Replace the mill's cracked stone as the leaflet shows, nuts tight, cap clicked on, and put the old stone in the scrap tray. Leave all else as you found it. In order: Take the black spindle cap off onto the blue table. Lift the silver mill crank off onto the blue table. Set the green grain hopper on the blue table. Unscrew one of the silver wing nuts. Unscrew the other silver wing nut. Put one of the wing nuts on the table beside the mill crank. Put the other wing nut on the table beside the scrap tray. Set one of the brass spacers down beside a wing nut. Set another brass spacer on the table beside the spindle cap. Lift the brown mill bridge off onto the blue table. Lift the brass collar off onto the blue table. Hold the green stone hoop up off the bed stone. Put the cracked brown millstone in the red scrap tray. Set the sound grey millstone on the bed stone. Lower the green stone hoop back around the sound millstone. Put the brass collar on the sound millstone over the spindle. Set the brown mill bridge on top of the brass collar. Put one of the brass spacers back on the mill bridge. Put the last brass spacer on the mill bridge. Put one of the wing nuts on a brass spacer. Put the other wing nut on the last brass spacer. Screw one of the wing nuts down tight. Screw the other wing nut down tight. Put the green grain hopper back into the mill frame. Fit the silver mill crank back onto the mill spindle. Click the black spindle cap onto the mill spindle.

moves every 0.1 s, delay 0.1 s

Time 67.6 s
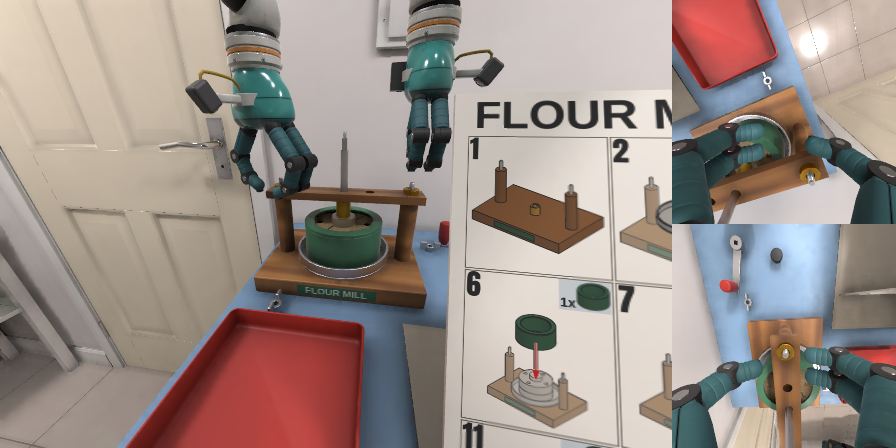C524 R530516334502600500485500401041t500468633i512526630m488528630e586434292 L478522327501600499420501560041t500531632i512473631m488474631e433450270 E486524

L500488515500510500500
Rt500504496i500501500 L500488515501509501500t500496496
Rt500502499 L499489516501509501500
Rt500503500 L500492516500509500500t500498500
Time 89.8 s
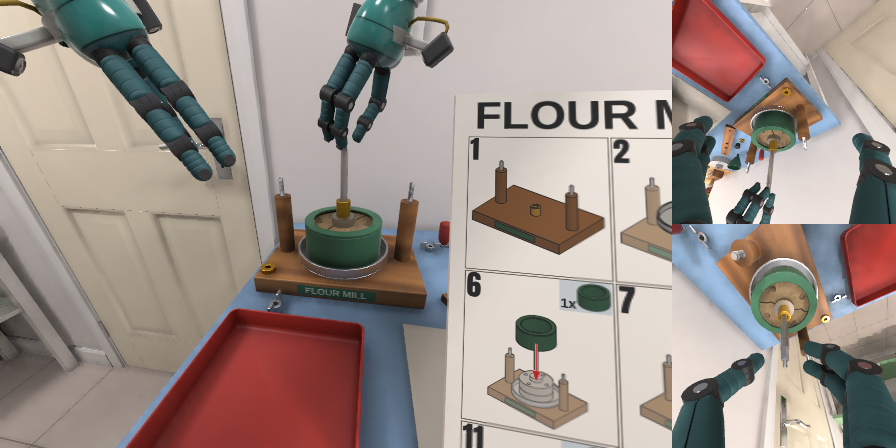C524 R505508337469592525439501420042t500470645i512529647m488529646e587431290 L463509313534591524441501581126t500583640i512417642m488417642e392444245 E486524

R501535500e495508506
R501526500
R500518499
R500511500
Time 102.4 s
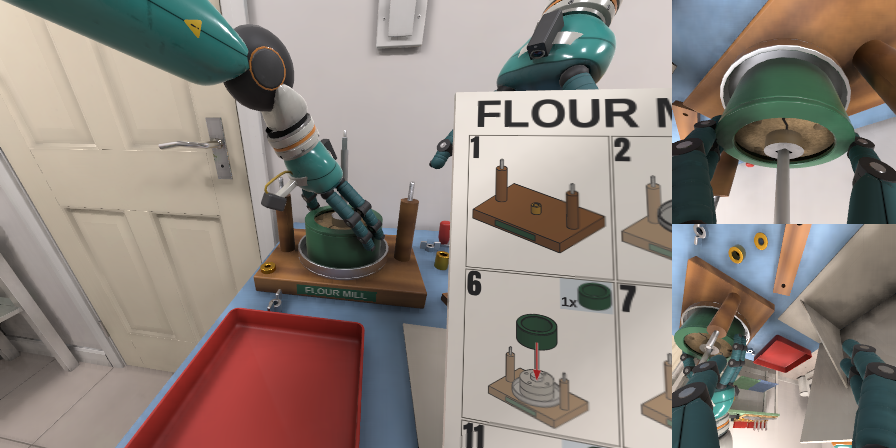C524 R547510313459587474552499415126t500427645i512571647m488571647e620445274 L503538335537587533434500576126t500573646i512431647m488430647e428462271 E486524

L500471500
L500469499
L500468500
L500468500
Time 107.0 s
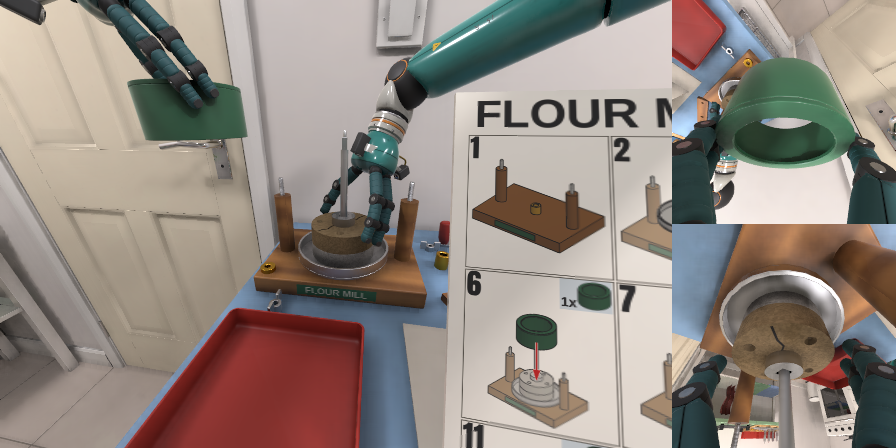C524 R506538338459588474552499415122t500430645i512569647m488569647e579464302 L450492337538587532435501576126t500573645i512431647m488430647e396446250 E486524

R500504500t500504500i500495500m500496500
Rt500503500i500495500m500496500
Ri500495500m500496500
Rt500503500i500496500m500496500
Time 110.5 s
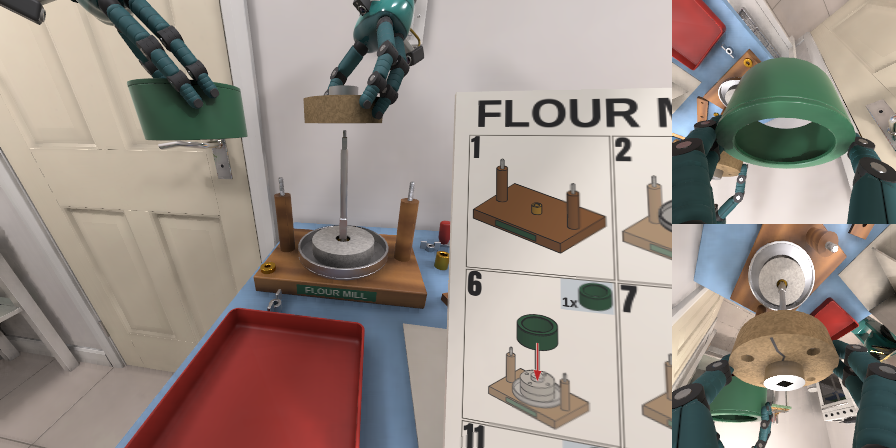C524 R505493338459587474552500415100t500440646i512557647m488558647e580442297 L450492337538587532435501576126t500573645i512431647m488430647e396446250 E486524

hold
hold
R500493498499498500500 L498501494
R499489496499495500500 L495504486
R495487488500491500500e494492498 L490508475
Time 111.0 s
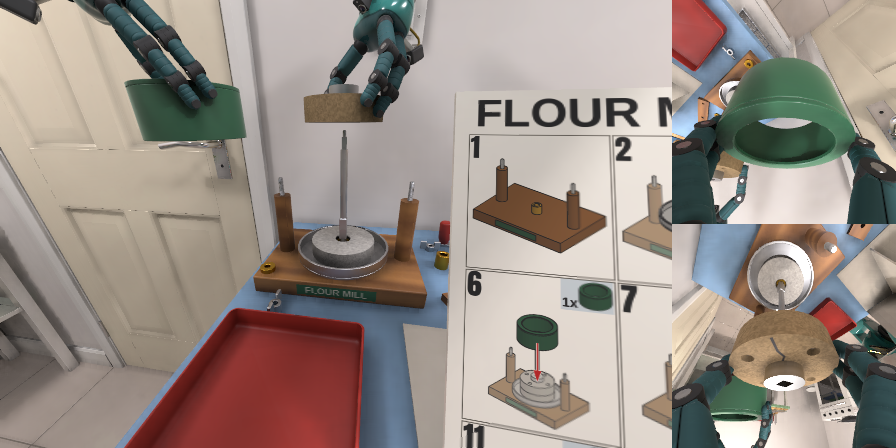C524 R505491337460587472555499417100t500440646i512557647m488558647e578442297 L449493334538587532435500576126t500573645i512431647m488430647e394446248 E486524

R492490479500487500500 L486511465
R489495472500484500500 L484513458
R488501468500483500500 L483514455
R488506468499482500500 L482516454500500500500
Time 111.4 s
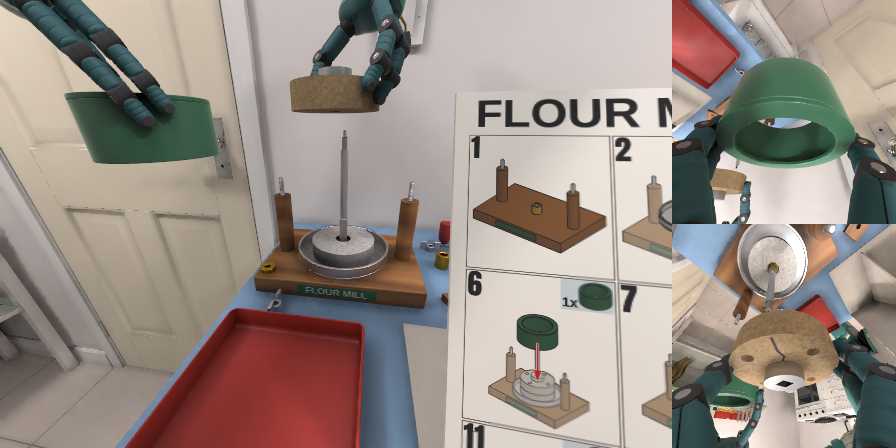C524 R501490326467587464572499431100t500440646i512557647m488558647e576440297 L443499318538587532434500575126t500573645i512431647m488430647e383446234 E486524

R489509469499482500500 L482515453e479498458
R489511470500483500500 L482515453
R489512469500482500500 L483515454
R489513470499482500500 L483516455
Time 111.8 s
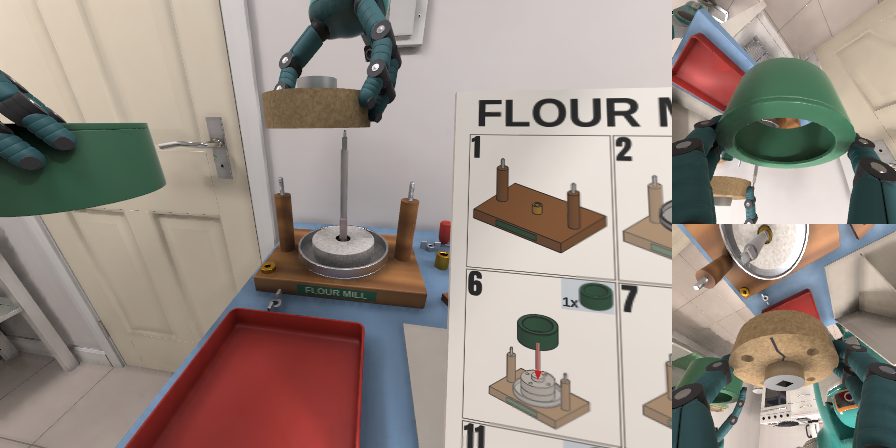C524 R496496313478587457588499452100t500440646i512557647m488558647e573442298 L435505298538587533434500575126t500573645i512431647m488430647e374446215 E486524

R489514472499482500500 L483514457
R489516473499483500500e484505503 L486511464
R490518473499483500500e483505503 L490509472t500463506m500540504
R490520474499482500500e482508503 L493506481
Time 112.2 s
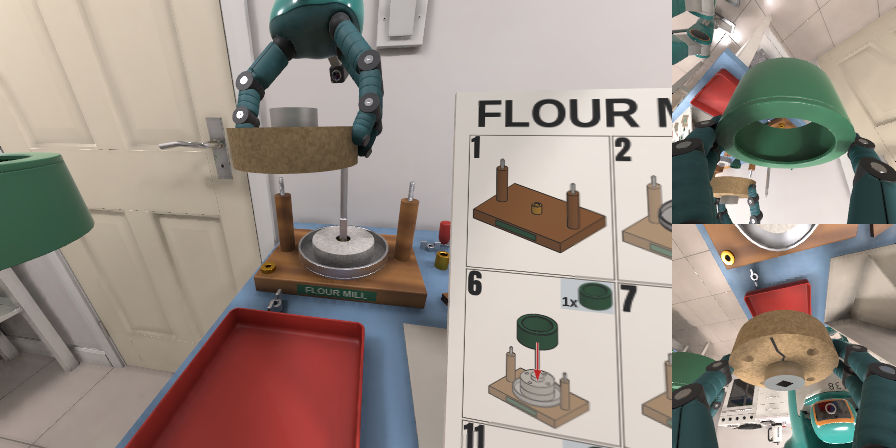C524 R492504301490587452597498477100t500440646i512557647m488558647e566445300 L429511282538587533434500575126t500574645i512431647m488430647e371447199 E486524

R491521475500482500500e481510503 L495503489
R491522477500482500500e480511502 L497501494
R491524478499482500500e479513502 L499501495
R492527480499483500500e478515502
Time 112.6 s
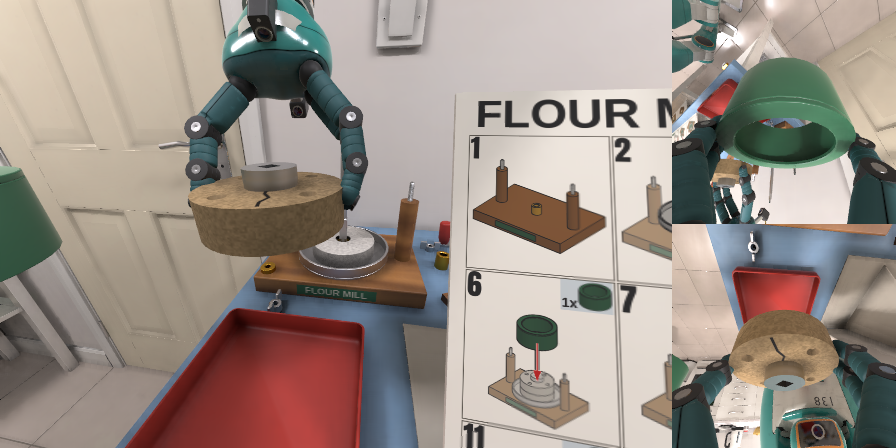C524 R488515290504587450600498504100t500440646i512557647m488558647e557450301 L428512278538587532434500575126t500574645i512431647m488431647e371447195 E486524

R493527482500483500500e479515501
R495529485500482500500e478516500
R496531488500482500500e478518499
R496531491500483500500e479519498
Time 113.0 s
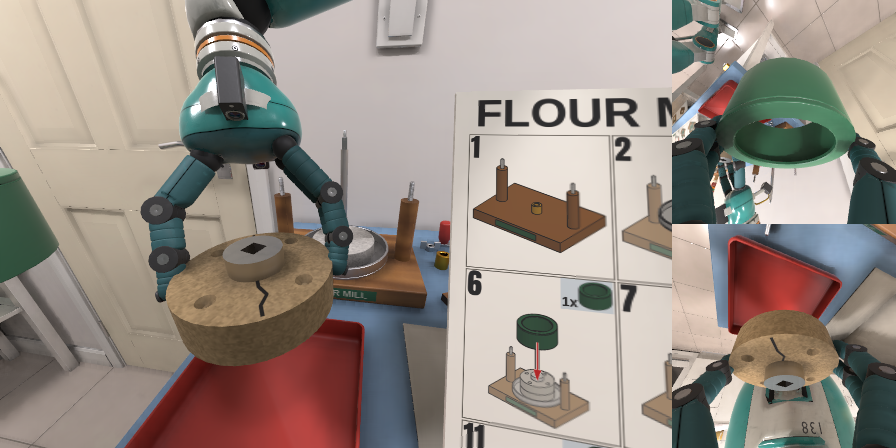C524 R486528284517587453595498530100t500440646i512557647m488558647e548458301 L428512278538587532434501575126t500574645i512431647m488431647e371447194 E486524

R497529493500484500500e480518497
R498525495500486500500e484516497
R499518498500490500500e488511498
R499510500500493501500e492507498
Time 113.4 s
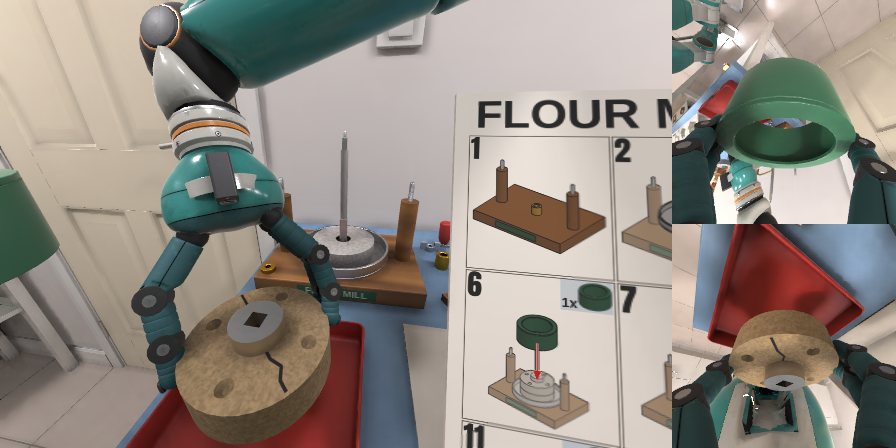C524 R485540282526587457587498549100t500440646i512557647m488558647e540465300 L428512278538587532434501575126t500574645i512431647m488431647e371447194 E486524

R500506500500496500500e496504499
R500501500500498500500e497501499
Re499500500
hold
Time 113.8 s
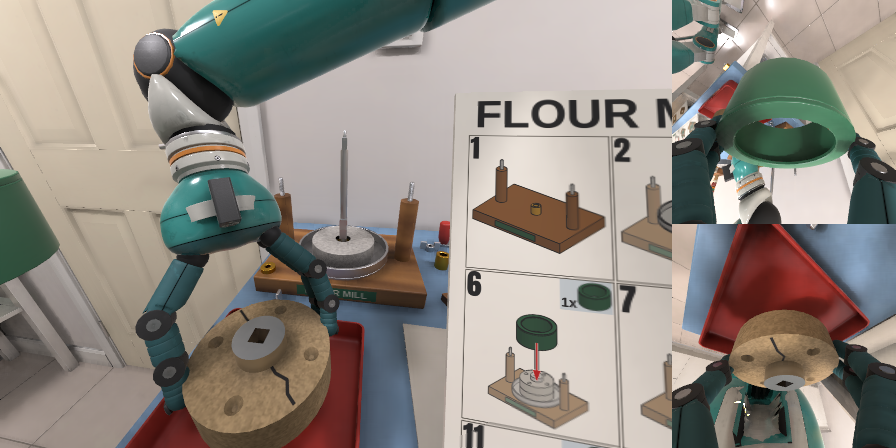C524 R485542282527587458585498552100t500440646i512557647m488558647e539466299 L428512278538587532434501575125t500574645i512431647m488431647e371447194 E486524

hold
hold
Re494486498
Re488474494
R500497500e485470492
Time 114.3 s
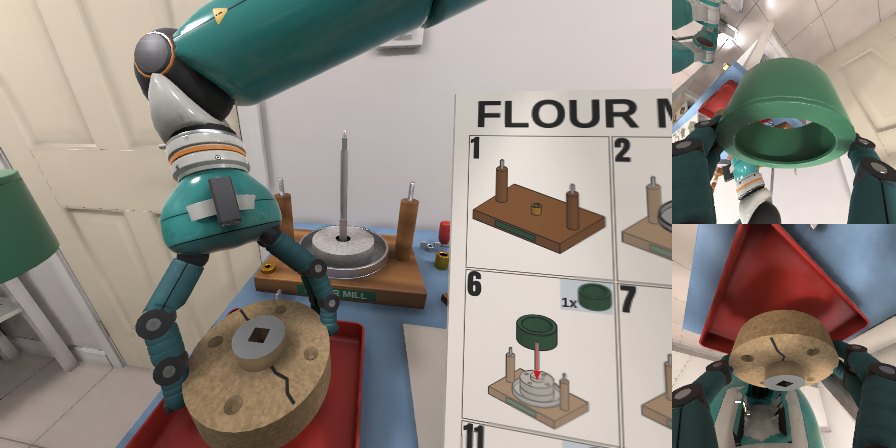C524 R485542282527587458585498552100t500440646i512557647m488558647e537461298 L428512278538587532434501575125t500574645i512431647m488431647e371447194 E486524

Re484471490 Li500529504m500541504
R501498501e482473488
Re481474486
Re481477486
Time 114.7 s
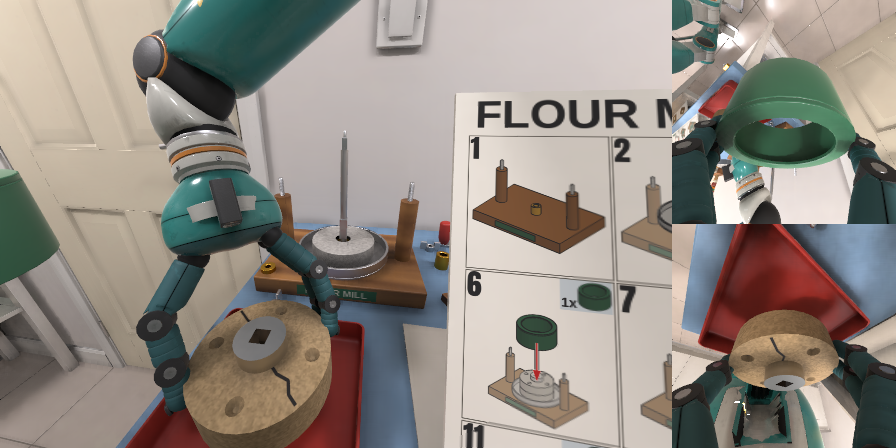C524 R485542281527587458585499552100t500440646i512557647m488558647e530450293 L428512278538587532434501575125t500574645i512431647m488431647e371447194 E486524

R500497501e480480485
Re480481483
R500496502e486487488
Re494495495
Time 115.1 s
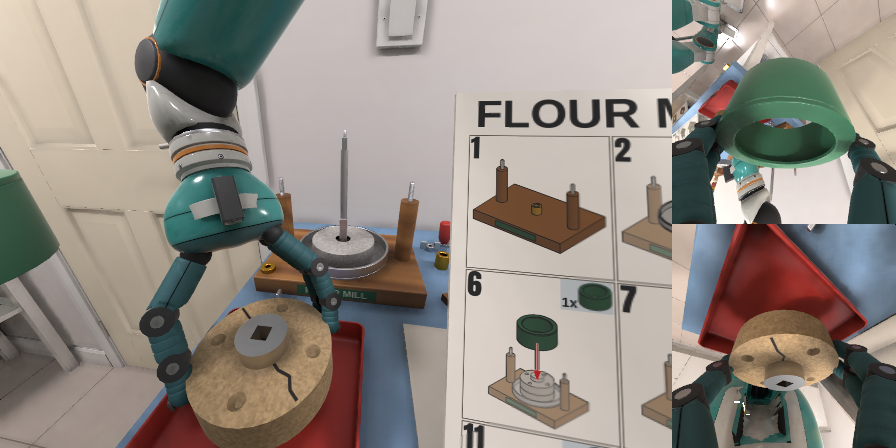C524 R485542282527587458585499552100t500440646i512557647m488558647e522442287 L428512278538587533434500575125t500574645i512431647m488431647e371447194 E486524

hold
hold
hold
R500505499e502508504
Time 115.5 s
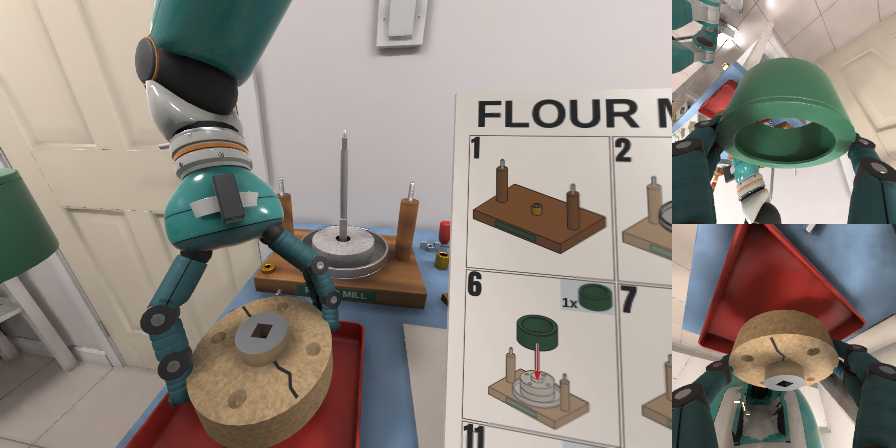C524 R485542282527587458585499552100t500440646i512557647m488558647e522442287 L428512278538587532434501575125t500574645i512431647m488431647e371447194 E486524

R500512499e503515507
R500518500e501518507 L500500500
R500519501
R500517500
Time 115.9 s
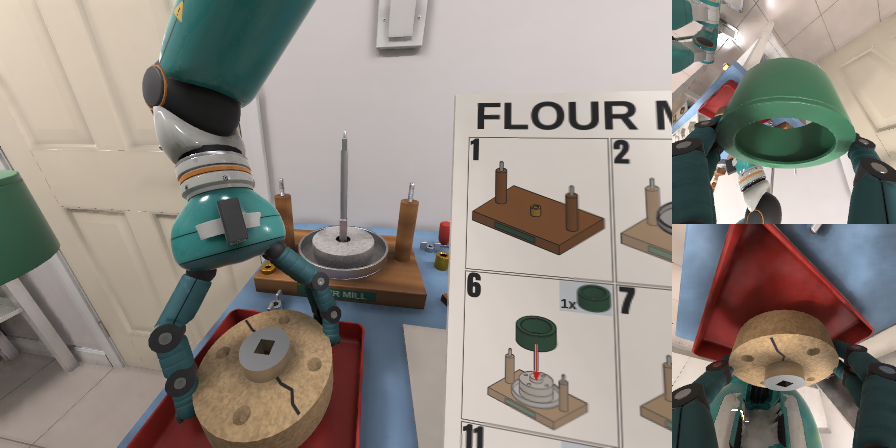C524 R485549282527587458585499552100t500440646i512557647m488558647e522449290 L428512278538587532434501575125t500574645i512431647m488431647e371447195 E486524

R500512500
R500508499
R500503500
R500500501
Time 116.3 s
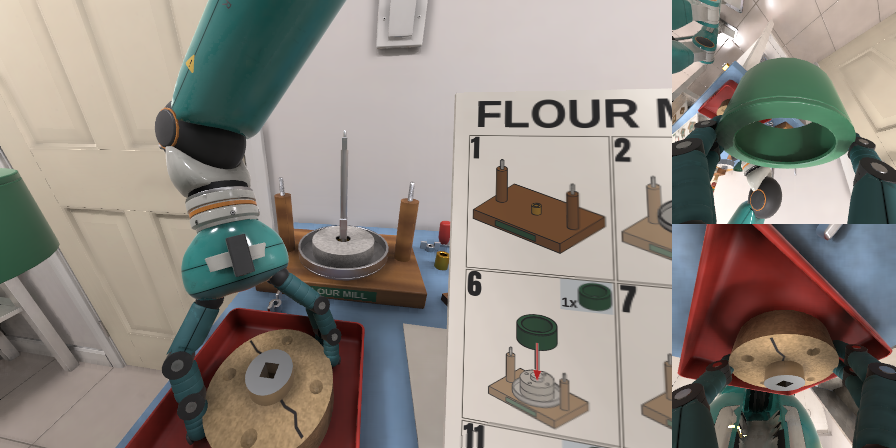C524 R485554281527587458585499552100t500441646i512557647m488558647e522453290 L428512278538587532434500575125t500574645i512431647m488431647e371447194 E486524

hold
hold
R501501500t500529499i500475500m500474500
R501500500t500510501i500491501m500491501
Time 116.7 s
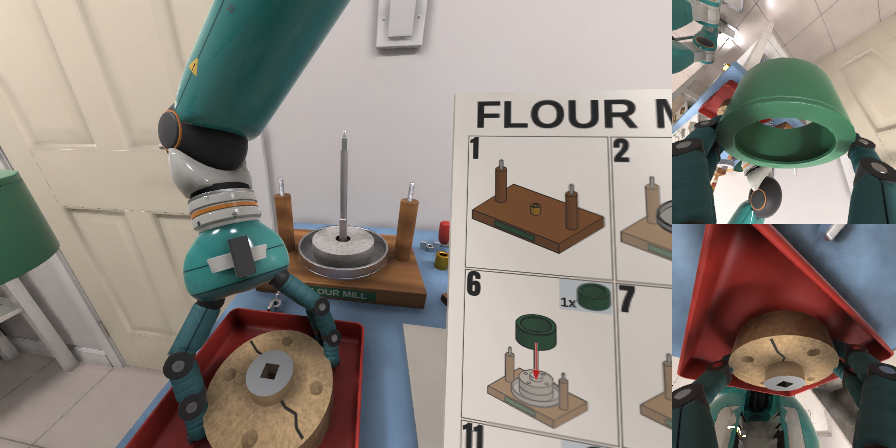C524 R485554282526587458585500552100t500440646i512557647m488558647e522453290 L428512278538587532434501575125t500574645i512431647m488431647e371447195 E486524

Rt500499500i500501500m500501500
Rt500499500i500502500m500503500
Rt500498500i500504500m500504500
R500498500t500497500i500504500m500504500 Li500528504m500542504
R500492500t500493500i500507500m500506500
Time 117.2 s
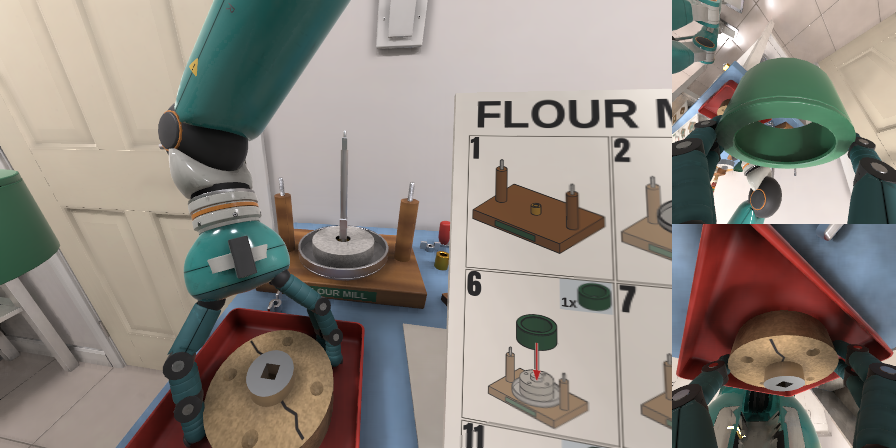C524 R485554282527587458585499552107t500437645i512560647m488562647e522453290 L428512278538587532434501575125t500574645i512431647m488431647e371447195 E486524

R500485500t500495500i500505500m500503500
R500478500500502500500t500498500m500502500
R501474501500504500500t500501500
R505469504500510500500e514473499
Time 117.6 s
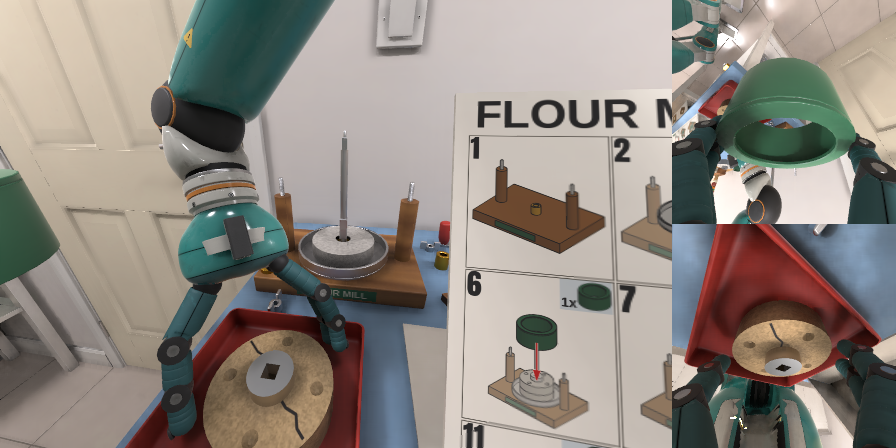C524 R485547282526587458586499551117t500432645i512566647m488566647e525446290 L428512278538587532434501575125t500574645i512431647m488431647e371447195 E486524

R510466506500515500500t500497500i500504500m500503500
R517468511500518500500t500495500i500506500m500505500 L500499500500500501500
R523472515500518500500e539479507
R528478517500519500500i500502500e546486509
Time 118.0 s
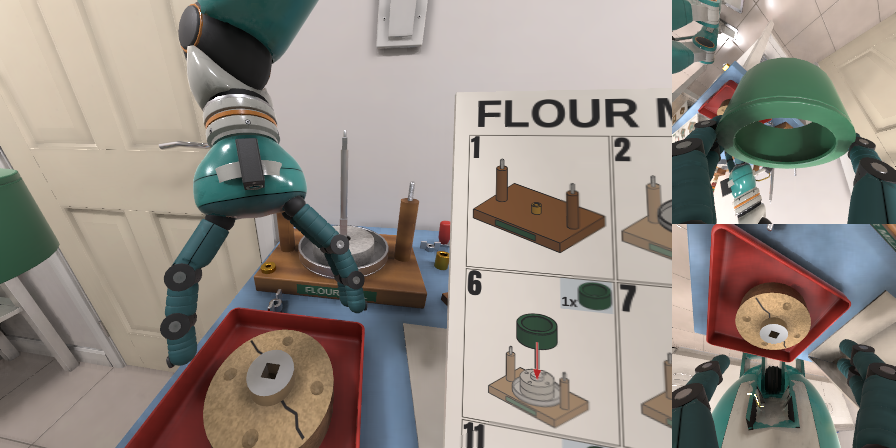C524 R491533285516587453595499531125t500429645i512571647m488570647e537434291 L428512278537587532434500575125t500574645i512431647m488431647e371447195 E486524

R531483518500519500500e550491509
R534487519500519500500e550495507
R535490518500518499500e551499506
R536491518500518499500e551500502
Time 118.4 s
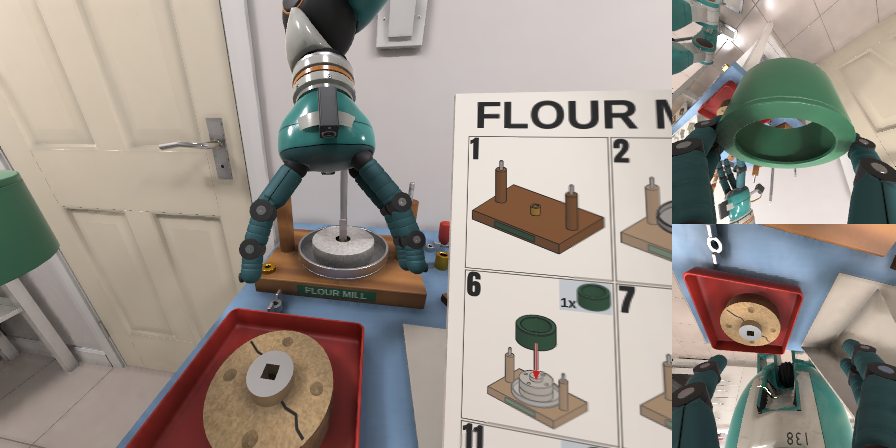C524 R504527293502587451600499503126t500427645i512572647m488571647e559432294 L428512278537587532434500575125t500574645i512431647m488431647e371447195 E486524

R537495517500518500500e550504500
R537495518500519500500e549503496
R537498517500519500500e547506494
R537500516500518500500e546509492
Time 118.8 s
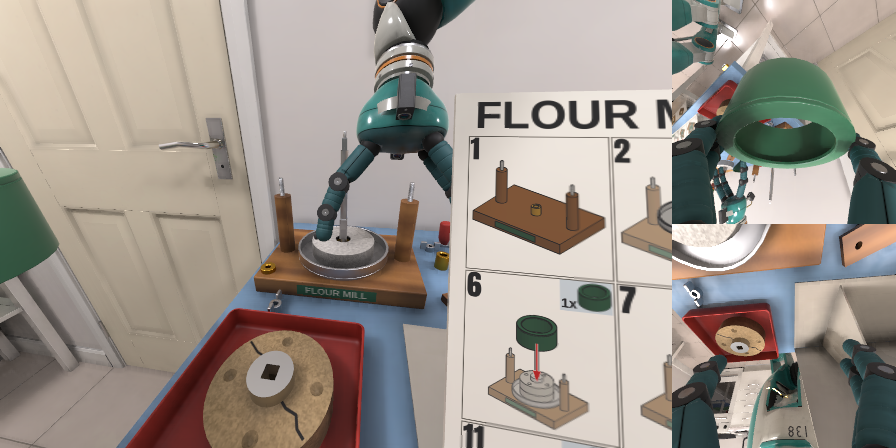C524 R519524301489587452597499475126t500427645i512572647m488571647e580434293 L428512278537587532434500575125t500574645i512431647m488431647e371447195 E486524

R537498516500518500500e546510489
R537501514500518500500e543510487
R537502514500518500500e539508485
R537501514501518500500e537509483
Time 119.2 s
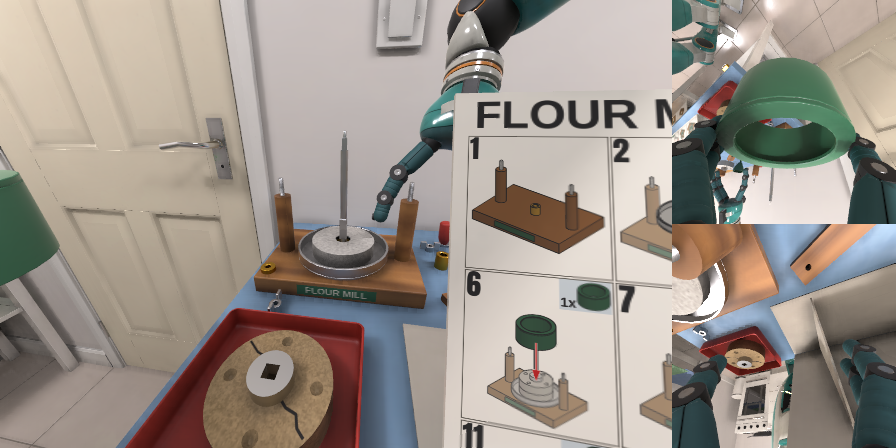C524 R535524308476587457586499450126t500427645i512572647m488571647e599437288 L428512278537587532434500575125t500574645i512431647m488431647e371447195 E486524

R538503514501519500500e535510482
R539503513500519500500
R538504512500518500500
R538504512500518500500e528509479
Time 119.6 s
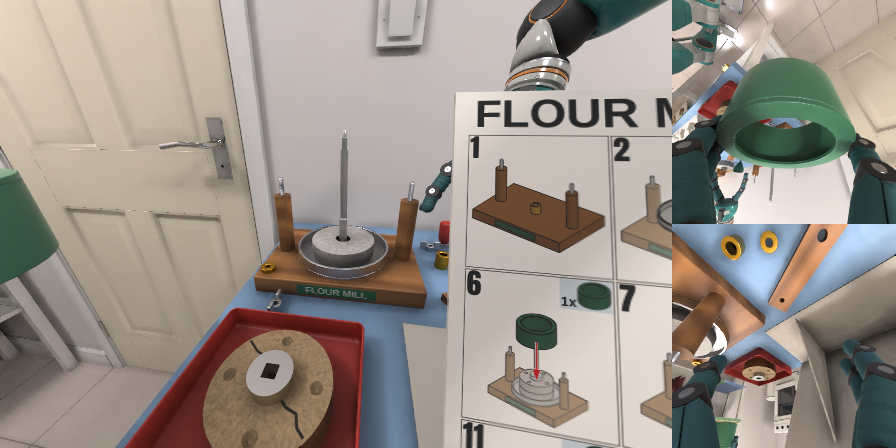C524 R551525314465587466569499428126t500427645i512572647m488571647e613441280 L428512278537587532434500575125t500574645i512431647m488431647e371447195 E486524

R539505511500519499500e526510479
R539505510500519499500
R538506510501519500500
R538508509500518500500
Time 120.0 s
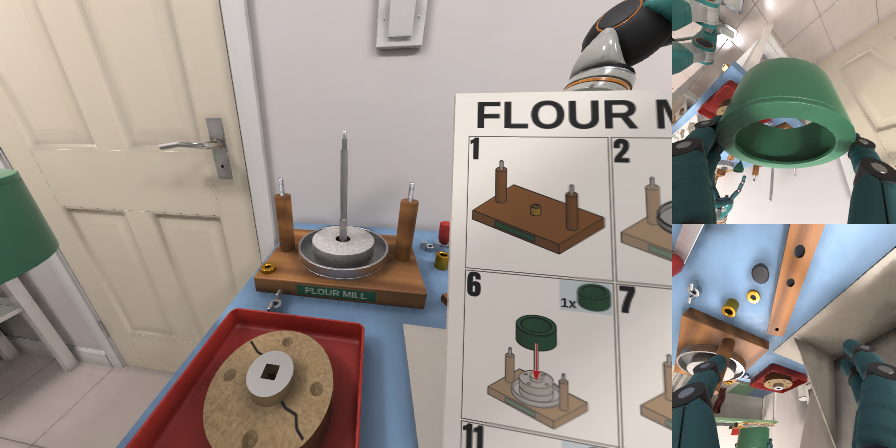C524 R568528319457587477546499411126t500427645i512572647m488571647e623445271 L428512278537587532434500575125t500574645i512431647m488431647e371447195 E486524

R538506509500518500500
R539506509501519500500 Lt500463506i500527503m500543503
R539507508501519500500
R539508507500519500500
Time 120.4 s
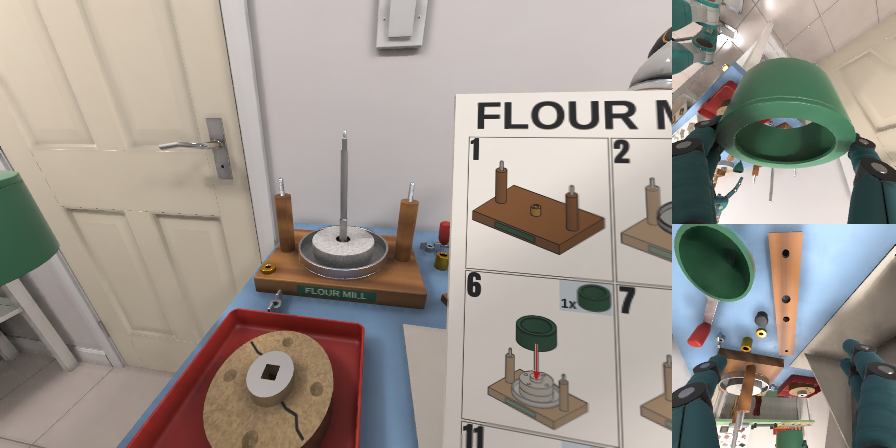C524 R584531323452587490520500402126t500427645i512572647m488571647e630447263 L428512278537587532434500575125t500574645i512432647m488431647e371447195 E486524

R538509506500518500500
R539509506501518499500
R539509506501519499500
R538510505500519500500
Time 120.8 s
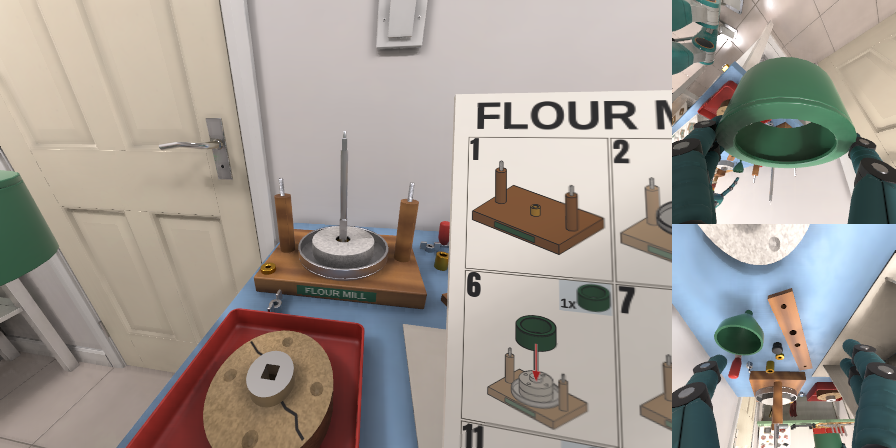C524 R601534327452588504493500400126t500427645i512572647m488571647e633449257 L428512278537587532434500575125t500574645i512432647m488431647e371447195 E486524

R538511504500519500500
R538512503501518500500
R538513502501518499500
R534514501500517499500
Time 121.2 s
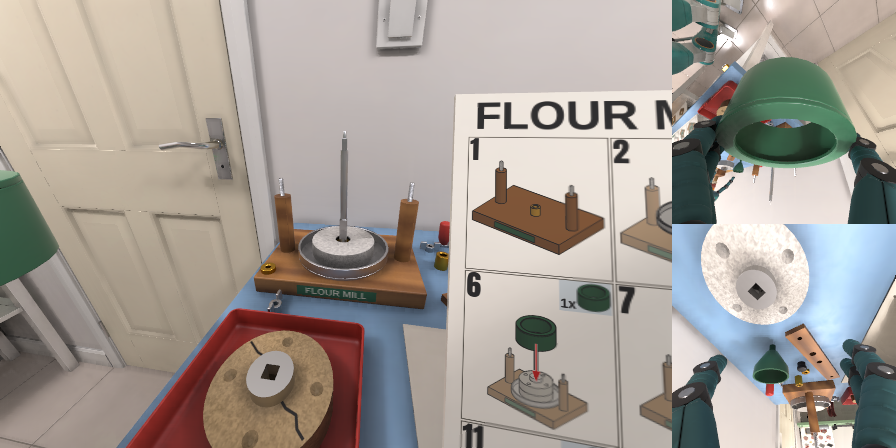C524 R618539329454587517465501406126t500427645i512572647m488571647e635451254 L428512278537587532434500575125t500574645i512432647m488431647e371447195 E486524

R528514501500515500500
R520513501501512500500
R512511500501508500500
R505507500500504500500
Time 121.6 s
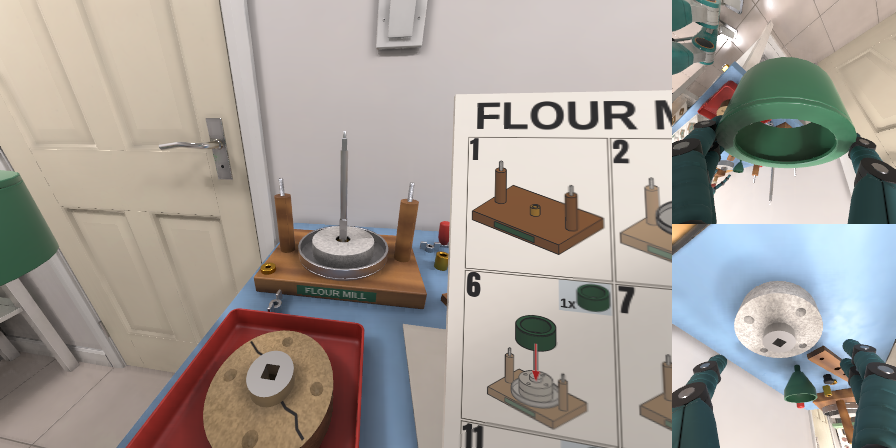C524 R628545329459587527447501415126t500427645i512572647m488571647e636452254 L428512278537587532434500575125t500574645i512432647m488431647e371447195 E486524

R501505500500502500500
hold
hold
R500500500
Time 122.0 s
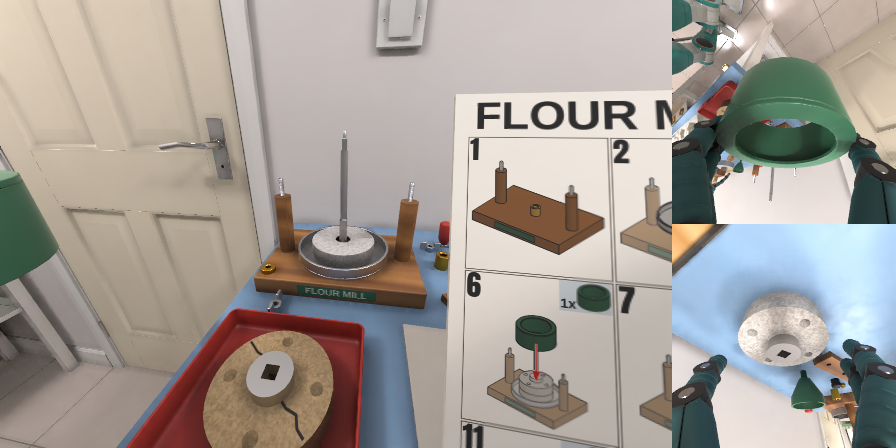C524 R629547329459587528445501417126t500427645i512572647m488571647e636452255 L428512278537587532434500575125t500574645i512432647m488431647e371447195 E486524

hold
R500501500
R500506500
R500511500
R500515500
R500515501t500506500i500496500m500496500
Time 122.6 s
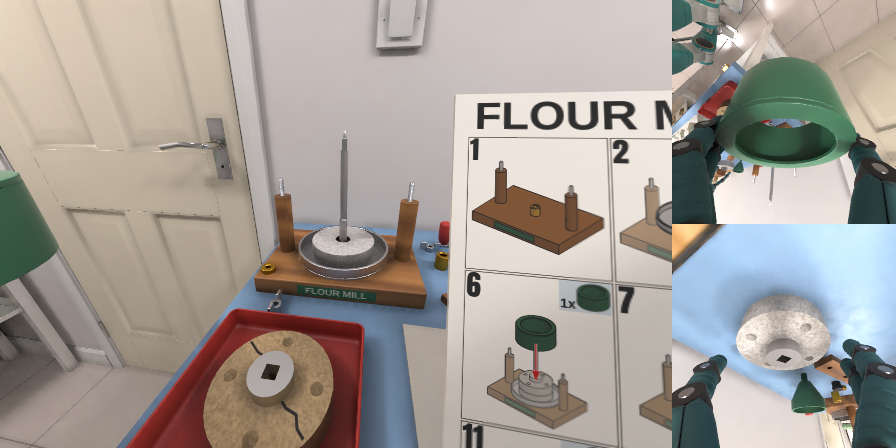C524 R629550329459587528445501417126t500427645i512572647m488571647e635454257 L428512278537587532434500575125t500574645i512432647m488431647e371447195 E486524

R500512500i500495500m500495500
R500508500t500506500i500495500
Rt500503500i500495500m500496500
Rt500503500i500495500m500496500
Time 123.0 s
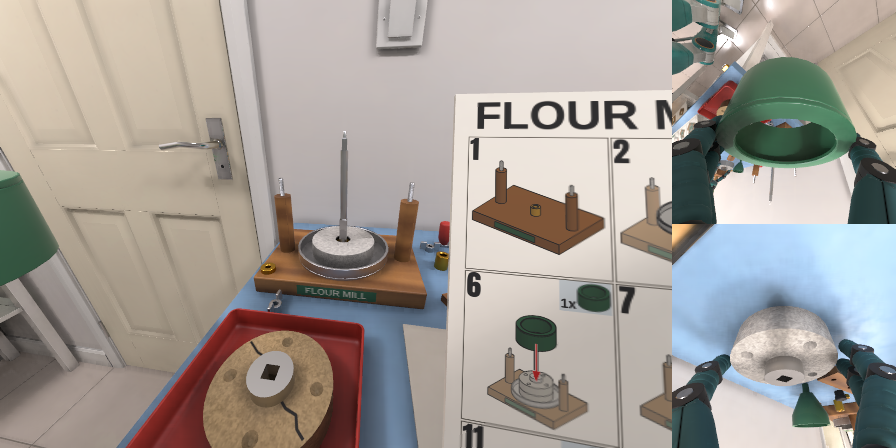C524 R629554330459587528445501417115t500434645i512566647m488566647e634456259 L428512278537587532434500575125t500574645i512432647m488431647e371447195 E486524

Ri500495500m500496500
Rt500502500i500496500m500496500
Rt500503500i500496500m500496500
Rt500503500i500501500m500496500
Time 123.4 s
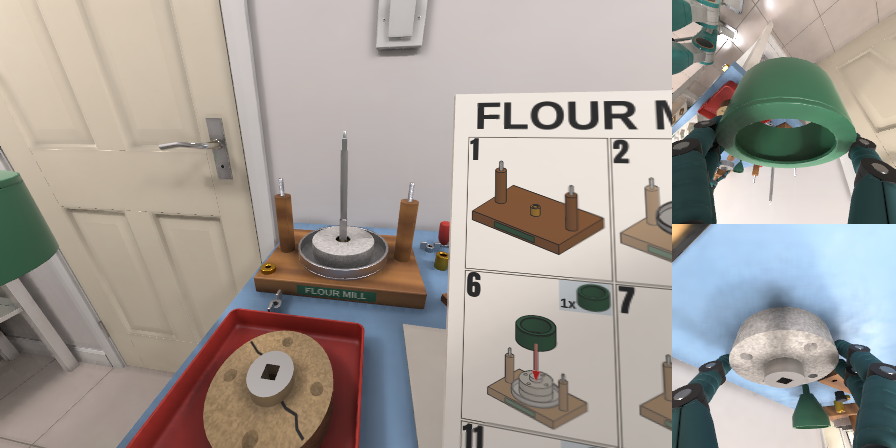C524 R629554330459587528445501417106t500438645i512560647m488560647e634456259 L428512278537587532434500575125t500574645i512432647m488431647e371447195 E486524

Rt500503500i500501500m500501500
Rt500506502i500494501m500495501
Rt500521502i500481502m500483502
Rt500535500i500470501m500470501
Rt500539498i500468500m500468500
Rt500540497i500468499m500468499
Rm500468499
R500500500
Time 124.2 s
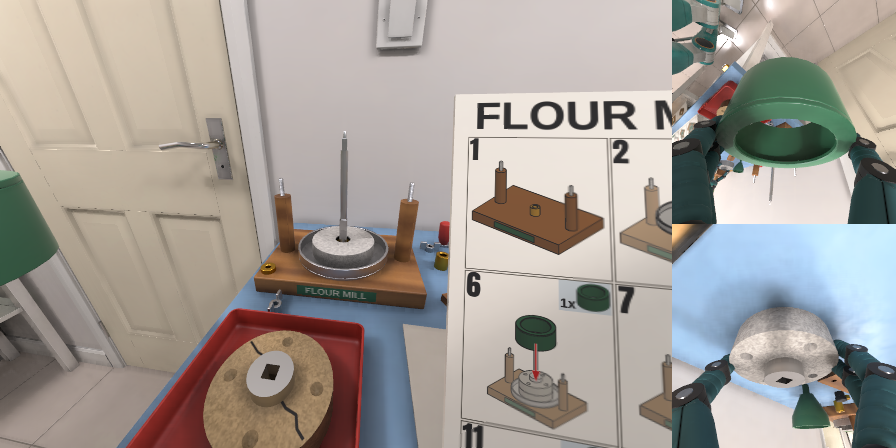C524 R629554330459587528445501417101t500441646i512559647m488559647e634456259 L428512278537587532434500575125t500574645i512432647m488431647e371447195 E486524

R500498500
R500495500
R500488500
R499480501
R499476501
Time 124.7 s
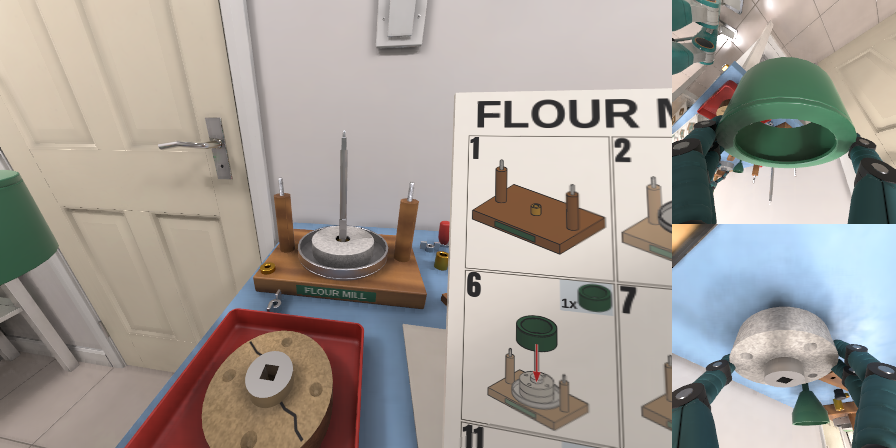C524 R629551329460587528445501417101t500441646i512558647m488559647e635454256 L428512278537587532434500575125t500574645i512432647m488431647e371447194 E486524

R500476499
R501481499
R501487500
R500493500
